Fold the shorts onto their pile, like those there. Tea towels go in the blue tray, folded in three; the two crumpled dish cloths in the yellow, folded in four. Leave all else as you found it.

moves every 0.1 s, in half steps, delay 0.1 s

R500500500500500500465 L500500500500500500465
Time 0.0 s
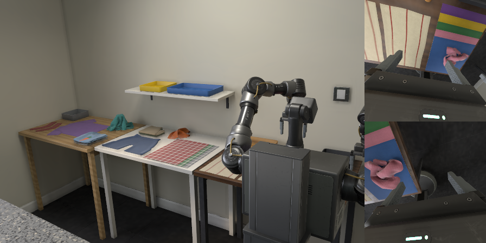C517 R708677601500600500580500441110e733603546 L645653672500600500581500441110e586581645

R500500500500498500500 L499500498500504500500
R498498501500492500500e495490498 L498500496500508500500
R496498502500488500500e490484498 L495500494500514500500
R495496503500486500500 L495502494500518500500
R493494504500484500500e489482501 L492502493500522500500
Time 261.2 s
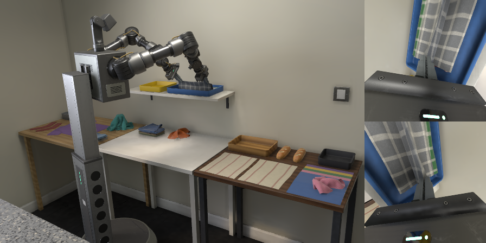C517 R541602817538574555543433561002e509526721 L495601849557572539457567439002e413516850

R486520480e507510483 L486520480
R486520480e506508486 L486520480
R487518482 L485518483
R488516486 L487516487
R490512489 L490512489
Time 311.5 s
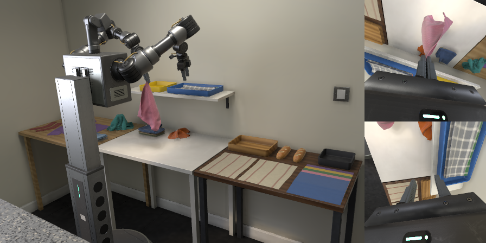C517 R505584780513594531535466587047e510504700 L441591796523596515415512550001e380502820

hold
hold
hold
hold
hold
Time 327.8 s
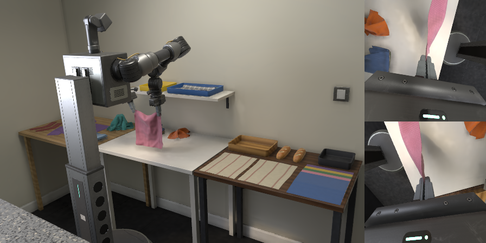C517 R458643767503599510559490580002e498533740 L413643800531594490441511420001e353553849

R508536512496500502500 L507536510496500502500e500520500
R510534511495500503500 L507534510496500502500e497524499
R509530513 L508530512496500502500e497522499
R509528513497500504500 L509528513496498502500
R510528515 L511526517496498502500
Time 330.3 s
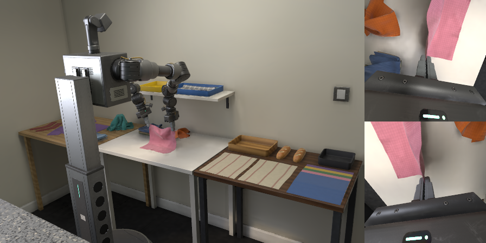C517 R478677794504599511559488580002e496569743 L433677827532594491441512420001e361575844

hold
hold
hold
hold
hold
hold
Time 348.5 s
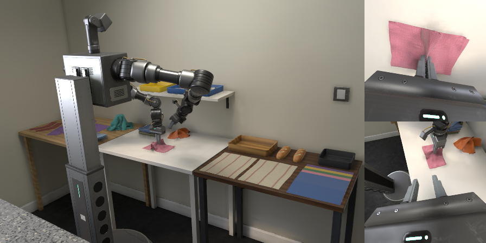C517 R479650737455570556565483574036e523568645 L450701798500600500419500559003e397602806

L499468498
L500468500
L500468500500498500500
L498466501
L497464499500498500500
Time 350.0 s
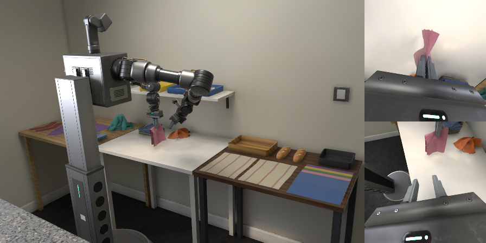C517 R479650736455570556565483574036e523569645 L448671799503600503414501552003e395582822

L472432507499476494500e485424537
L468430507499472494500e480416537
L466428508499470494500e477410534
R500498500 L464428509499470494500e478414527
L466430508499470494500e472430525
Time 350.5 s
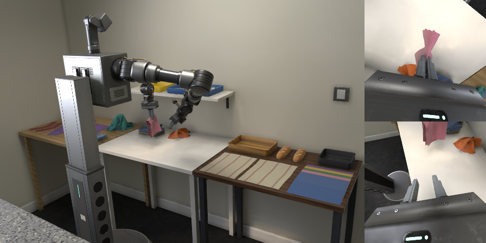C517 R479650737455570556565483574036e523569645 L441655800508600504406506533003e391563831

Re501498502 L468436507499470494500e469446523
L471444508499472494500e471446519
L474450506499476494500e479442511
L479458506500482496500e483448506
L484468504501486497500e484470508
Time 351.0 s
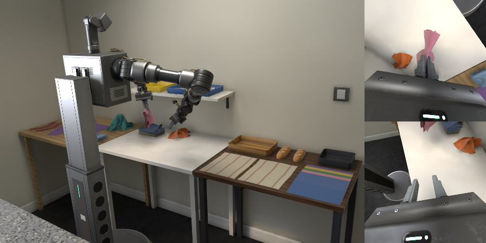C517 R479650737455570556565483574036e523568645 L433639802513599506401512509003e384547836

Le491488505
L498494501
hold
hold
hold
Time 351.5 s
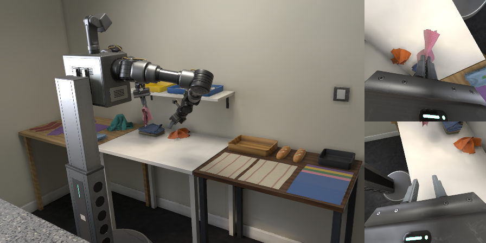C517 R479650737455570556565483574036e523568645 L431635803513599507401513503003e382543836

hold
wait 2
L496484504499494498500
L494468510498488496500
L490452516500484496500e477458507
L489444519500480496500e478436500
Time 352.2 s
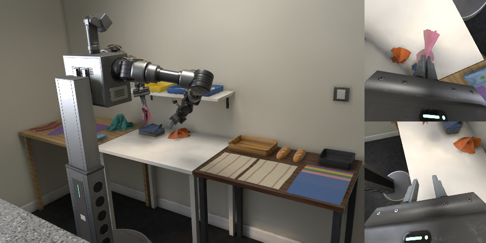C517 R479650737455570556565483574036e523568645 L431633804514599507401514500003e380541837

L487434522502478495500e472424498
L487426522501476493500
L486420525501472493500
L483418529501470493500
L483416533500470491500e451424491
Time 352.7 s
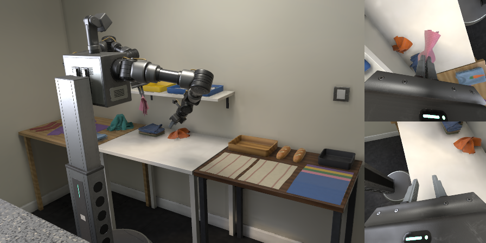C517 R479650736455570556565483574036e523568645 L428616809518598511404519481003e373526838

L483416533500470491500e448418486
L485414532500470491500
L486418530501470493500
L488424533501470493500e457450486
L489432535501472493500e460442478
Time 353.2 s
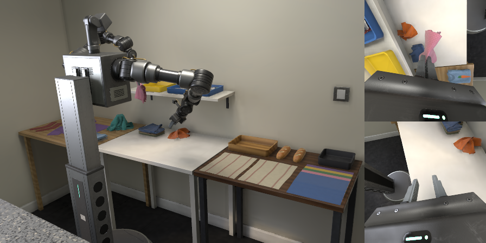C517 R479650736455570556565483574036e523568645 L424595817521596516413526458003e360509836

L491442536501474493500e462450479
L495450534501476493500e470466486
L498458537504480494500
L502464544505482493500
L508468552507482492500
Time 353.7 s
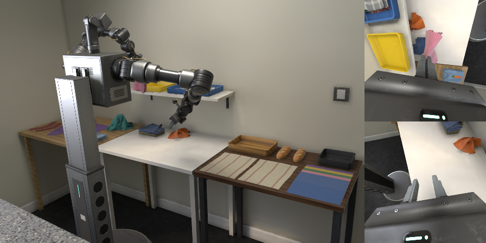C517 R479650736455570556565483574036e523568645 L422581825523595522426532441003e352499832

L512468559507482492500
L516470563507484492500
L521472568505484493500
L524474571505484493500
L528476573505486493500
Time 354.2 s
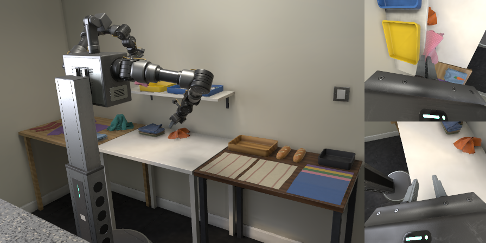C517 R479650736455570556565483574036e523568645 L425574840525592530437539433003e350499832

L530480572507488492500
L530484568505488493500
L532486562505488493500
L533490557504490496500
L536496554506494495500
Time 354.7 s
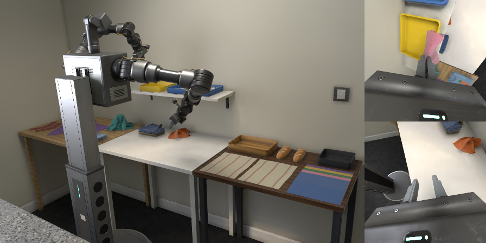C517 R479650737455570556565483574036e523568645 L433569857526589536447545428003e354501832

L538500553508498494500
L538506553508500494500
L539508554506500495500
L539510554506500495500
L538512553507500496500
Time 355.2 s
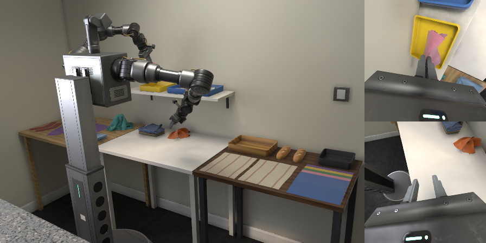C517 R479650736455570556565483574036e523568645 L442570870529586541451550429003e362505832

L536514549507500496500
L535514547507500496500
L532516542504500496500e533520494
L528516537504500496500
L523516531
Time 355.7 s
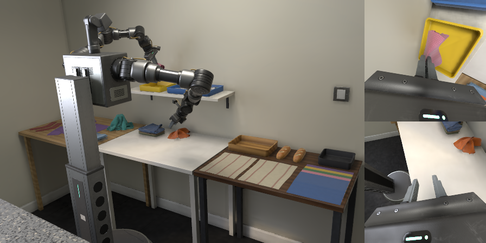C517 R479650737455570556565483574036e523568645 L451573882531584545452555431003e371511832

L517516525504500498500
L514518520
L510520515504498498500
L508522512
L507524510501500497500
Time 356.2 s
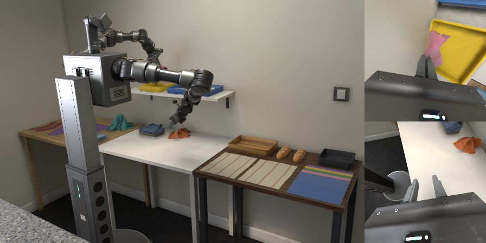C517 R479650737455570556565483574036e523568645 L455578888532582547453557433003e376516832

L506526508
L506526508
L506524508502500499500
L504524507
L503518505
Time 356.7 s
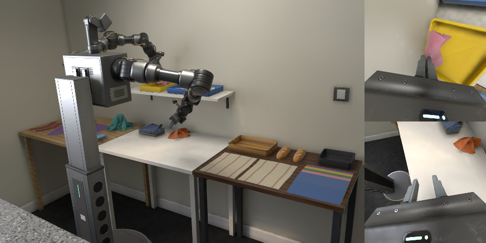C517 R479650737455570556565483574036e523568645 L457584891533581548454558433003e378521833

L502512504
L501506502
hold
hold
hold
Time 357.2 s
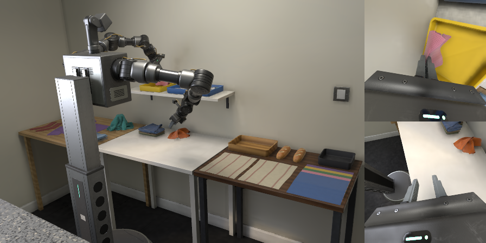C517 R479650737455570556565483574036e523568645 L458587892533581548454558433003e379523833

hold
L503500501501498502500
L508500503503496505500
L513502504505492511500
L518502504506490512500
L521502505507490514500
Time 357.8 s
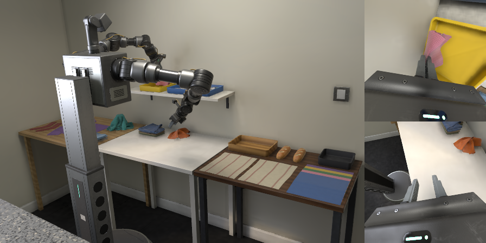C517 R479650737455570556565483574036e523568645 L459587892529582550454558433003e384524830

L520502503506490512500
L515502504505492509500
L508502503504494507500
L502508499
L496512493
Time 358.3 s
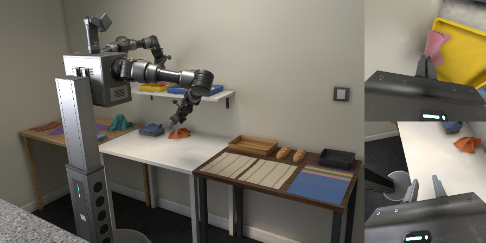C517 R479650736455570556565483574036e523568645 L463588893518582555453556432003e400531819

L493514490
L490514489
L489512488
L491506487
L491504487e476494519
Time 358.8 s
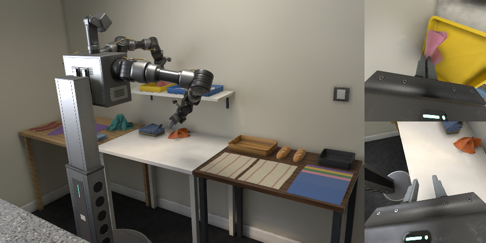C517 R479650737455570556565483574036e523568645 L462591891517582555453556432003e397529822

L491504487
L488504486502500499500
L489502488
L488502486501500497500
L488504486
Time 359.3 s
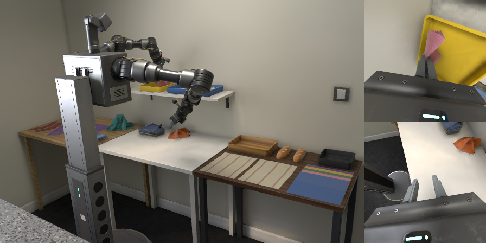C517 R479650737455570556565483574036e523568645 L460592887518581556453557433003e391527826

L488506486501500497500
L488508486
L488508486503502496500
L487508488503502496500
L487508488502502495500
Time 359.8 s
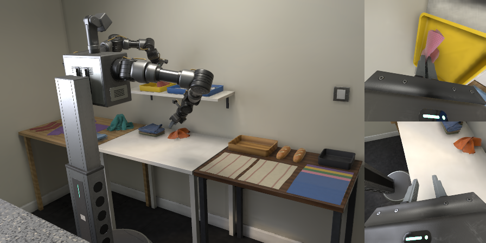C517 R479650736455570556565483574036e523568645 L457594884519580557454559433003e386526830

L489508488502502495500
L492506488
L494506492503500496500
L496502496501500497500
hold
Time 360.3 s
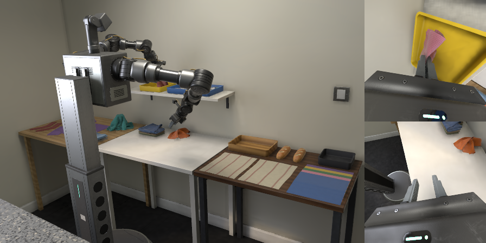C517 R479650737455570556565483574036e523568646 L454595881523578558455561435003e380525833

hold
hold
L500500500
hold
hold
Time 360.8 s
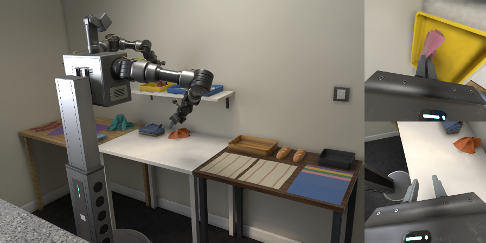C517 R479650737455570556565483574036e523568646 L454595881524578558455562435003e380525834

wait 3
L497502499502500499500
L496504496
L492506493503502496500
L491506491
L490506489502502495500
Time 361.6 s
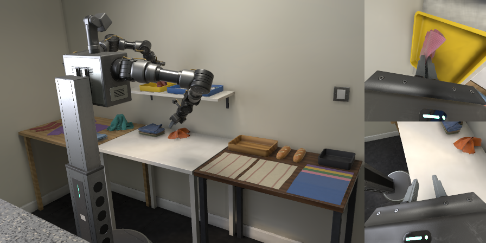C517 R479650736455570556565483574036e523568645 L454596880524577559456563436003e378525834

L487508488502502495500
L487510488502502495500
L490510489502502495500
L490510489503502496500
L491510491503504496500
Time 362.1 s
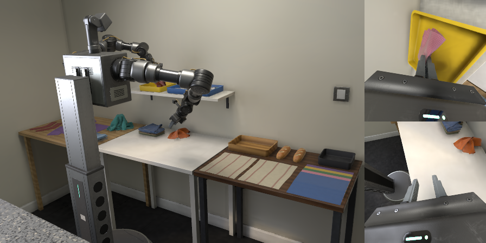C517 R479650737455570556565483574036e523568645 L451598878529575559457566438003e374526837

L491510491503504496500
L492510493502502495500
L492512493502502495500
L493512495502502495500
L491512496503502496500e489502505
